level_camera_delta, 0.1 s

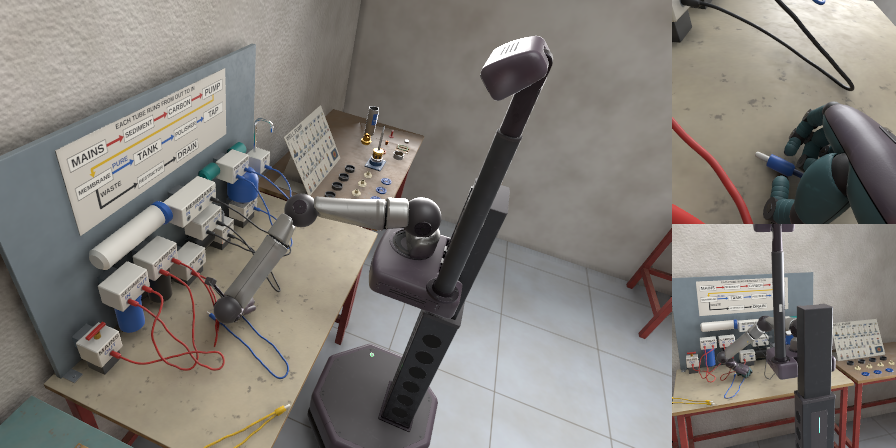R -183 1153 957, -37 88 29, 62 0 79, 12, tips 17 27 106, 18 66 107, 6 43 74, -10 40 66, -22 39 60. Base. Camera 1161, 9 62 78, 99 -14 0

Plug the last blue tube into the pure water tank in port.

R499514500499501500501t500499501i500501500m500500501r500500500l500500500 B500500500
